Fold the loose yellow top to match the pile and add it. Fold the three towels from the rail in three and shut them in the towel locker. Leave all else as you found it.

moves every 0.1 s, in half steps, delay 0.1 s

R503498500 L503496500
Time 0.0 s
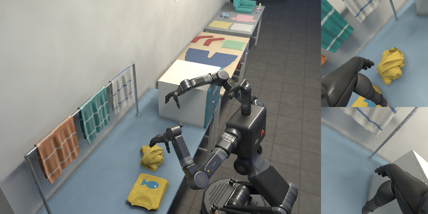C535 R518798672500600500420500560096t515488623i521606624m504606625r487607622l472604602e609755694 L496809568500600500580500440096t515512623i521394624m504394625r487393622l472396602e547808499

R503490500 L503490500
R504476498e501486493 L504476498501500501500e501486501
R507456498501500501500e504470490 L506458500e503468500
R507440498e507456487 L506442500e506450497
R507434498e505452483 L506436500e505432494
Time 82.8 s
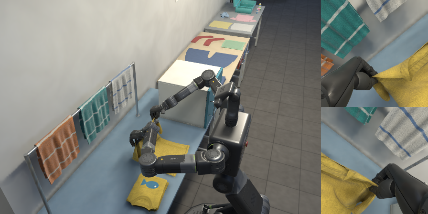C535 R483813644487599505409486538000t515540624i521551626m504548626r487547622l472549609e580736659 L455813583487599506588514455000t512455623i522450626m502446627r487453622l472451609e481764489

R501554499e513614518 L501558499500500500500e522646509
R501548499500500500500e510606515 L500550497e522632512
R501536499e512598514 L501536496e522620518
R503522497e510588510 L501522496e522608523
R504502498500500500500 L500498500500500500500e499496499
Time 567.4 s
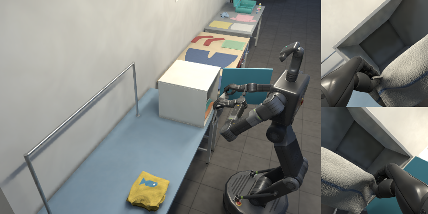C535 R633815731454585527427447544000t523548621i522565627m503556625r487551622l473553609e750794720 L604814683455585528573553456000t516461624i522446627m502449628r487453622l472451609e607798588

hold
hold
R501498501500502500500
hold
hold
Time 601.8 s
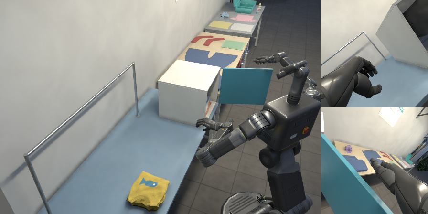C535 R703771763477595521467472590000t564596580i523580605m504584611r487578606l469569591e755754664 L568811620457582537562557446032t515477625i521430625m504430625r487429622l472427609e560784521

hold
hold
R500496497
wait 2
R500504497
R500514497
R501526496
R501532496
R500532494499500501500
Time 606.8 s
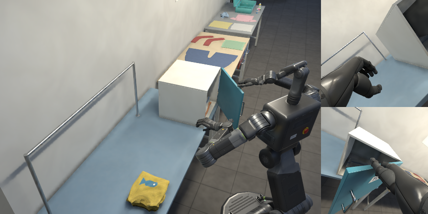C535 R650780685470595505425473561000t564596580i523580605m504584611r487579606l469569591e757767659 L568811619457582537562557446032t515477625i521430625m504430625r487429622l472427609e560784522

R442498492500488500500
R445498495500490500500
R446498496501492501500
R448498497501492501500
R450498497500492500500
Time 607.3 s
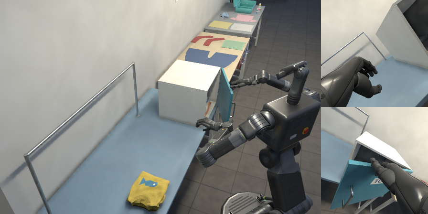C535 R636780684470595503421473555000t564596580i523580605m504584611r487579606l469569591e744769662 L568811619457582537562557446032t515477625i521430625m504430625r487429622l473427609e560784522

R453498500500492500500
R458498501500494500500
R459498503501494501500
R462498503
R465498505501496501500
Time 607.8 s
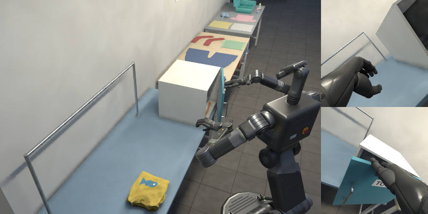C535 R626780684470595501418473550000t564596580i523580605m504584611r487579606l469569591e735770664 L568811619457582537562557446032t515477625i521430625m504430625r487429622l472427609e560784522

R468498505500496500500
R470498505
R473498505500496500500
R476498505
R480498503
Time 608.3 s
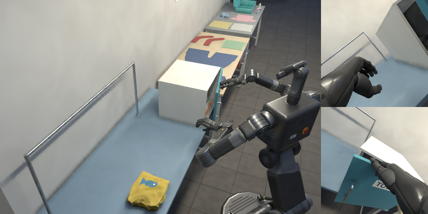C535 R618781686470595500416473548000t564596580i523580605m504584611r487579606l469569591e726769665 L568811619457582537562557446032t515477625i521430625m504430625r487429622l472427609e560784522

R483498503
R486498503500498500500
R490496502
R494496500
hold
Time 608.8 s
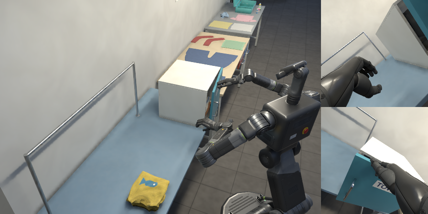C535 R614781687470595500416474547000t564596580i523580605m504584611r487578606l469569591e723769665 L568811619457582537562557446032t515477625i521430625m504430625r487429622l472427609e560784522

hold
hold
hold
R503498500
R504498501
hold
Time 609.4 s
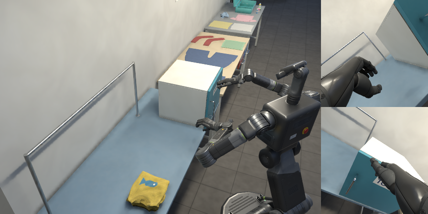C535 R614781687470595500416474547000t564596580i523580605m504584611r487578606l469569591e722769665 L568811619457582537562557446032t515477625i521430625m504430625r487429622l472427609e560784522

hold
R504498498
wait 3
R507498498 L501496496t500501500i500498500m500498500r501499500l500498500
R513500498 L501496493t500502500r501498500
R518500498 L501494490t500504500i500495500m500495500r500496500l500496500
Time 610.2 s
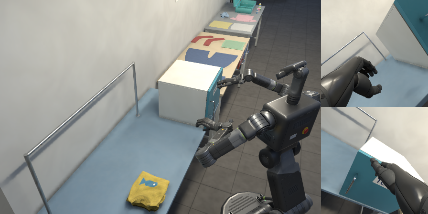C535 R615781687470595500416474547000t564596580i523580605m504584611r487579606l469569591e723769665 L567811619457582537562557446033t515477625i521429626m504429625r488428622l473426609e560784521

R524502498 L501494487t500502500i500498500m500498500r500498500l500499500
R527502498 L501492484t500506500i500494500m500494500r500494500l500494500
R531504496 L501492482t500502500i500499500m500499500r500498500l500498500
R532504498 L501492482t500506500i500494500m500494500r500494500l500494500
R532504498 L499492480500498500500t500501500i500499500m500499500r500499500l500499500
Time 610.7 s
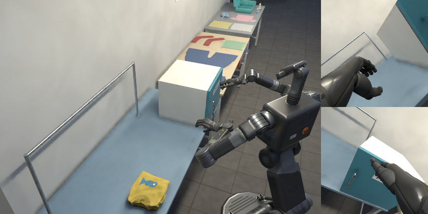C535 R621782687470595500416473547000t564596580i523580605m504584611r487578606l469569591e728770665 L567810616457582537562557446044t515483625i521424626m504424625r488423622l473421609e559782519

R532504498e532496498 L501492482t500506500i500494500m500494500r500494500l500494500
R531504496 L501492482t500502500i500499500m500499500r500499500l500499500
R532504498 L499494483t500507500i500494500m500494500r500494500l500494500
R531504499 L498494482t500502500i500498500m500498500r500498500l500499500
R531504499 L501492482t500507500i500493500m500493500r500493500l500494499
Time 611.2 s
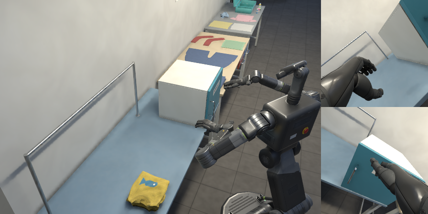C535 R628783686470595500416473547000t564596580i523580605m504584611r487578606l469569591e736769664 L567808612457582537562557447057t515489625i521417626m504417625r488417622l472413610e558779515

R531504499 L499492480t500502500i500497500m500498500r500498500l500498499
R531504496 L501494482t500507500i500493500m500493500r500493500l500494498e490478488
R532504498 L499494483t500503500i500497500m500497500r500497500l500497499e490478488
R532504498 L499492483t500508500i500492500m500492500r500492500l500493498
R531504499 L501494482500500500500t500504500i500496500m500496500r500496500l500498499
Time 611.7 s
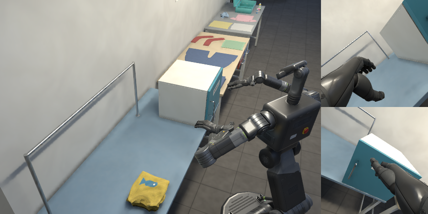C535 R635784686470595500416473547000t564596580i523580605m504584611r487578606l469569591e743770662 L567807607457582537562557447071t515496625i521410626m504410625r488410622l472407608e557774512

R528504499 L499492483t500508500i500492500m500492500r500492500l500494497
R524502498 L501492484t500504500i500496500m500496500r500496500l500496498
R521502498 L500494489t500508499i500493500m501492500r500492499l500493497
R516502498 L500496492t500509498i500492498m501491500r500491499l500493497
R510500498 L500498494l499493496
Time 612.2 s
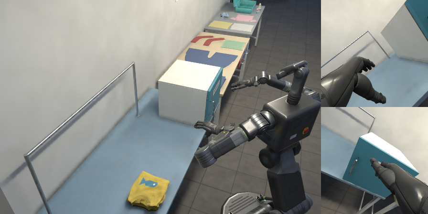C535 R641786686470595500416473547000t564596580i523580605m504584611r487578606l469569591e749769661 L566806604457582537562557447093t515507624i521399625m504400626r487399622l473402606e556771509

Ll499494497
R501498501 Li500499500
hold
hold
hold
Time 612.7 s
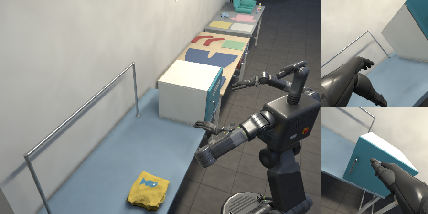C535 R642786686470595500416473547000t564596580i523580605m504584611r487578606l469569591e751769660 L566806603457582537562557447096t515513623i521394624m504394626r487393621l472396602e556770509

hold
R500498500 L503498503
hold
R500500500
hold
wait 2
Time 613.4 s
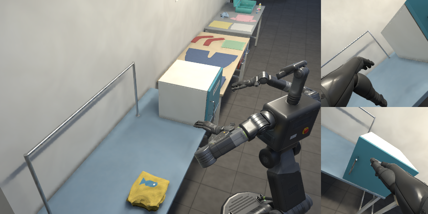C535 R641786686470595500416474547000t564596580i523580605m504584611r487579606l469569591e750769660 L566806604457582537562557447096t515513623i521394624m504394626r487393621l472395602e556771509

hold
hold
hold
hold
hold
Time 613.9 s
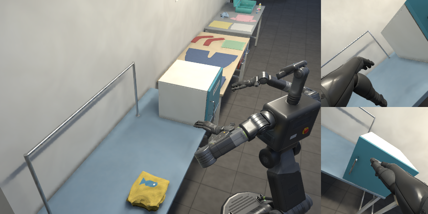C535 R641786686470595500416473547000t564596580i523580605m504584611r487579606l469569591e750769660 L566806604457582537562557447096t515513623i521394624m504394626r487393621l472395602e556771509

hold
hold
hold
hold
hold
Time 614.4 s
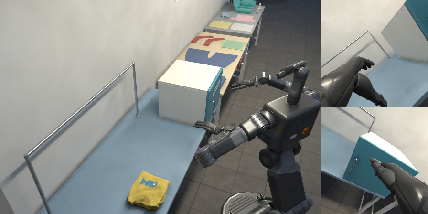C535 R641786686470595500416473547000t564596580i523580605m504584611r487579606l469569591e750769660 L566806604457582537562557447096t515513623i521394624m504394626r487393621l472395602e556771509

done
